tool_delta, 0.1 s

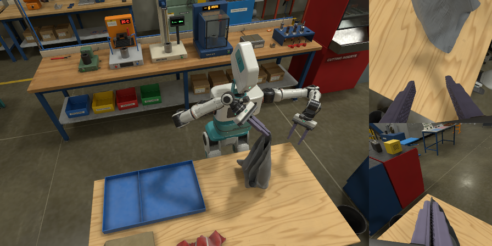R 371 842 758, 71 48 -51, -66 23 -71, 4. L 670 1153 971, -25 94 -24, -69 0 72, 60. Base. Camera 1386, -3 70 71, 100 4 0

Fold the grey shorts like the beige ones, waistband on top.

R520495489500500500502 L508500478 B500500500
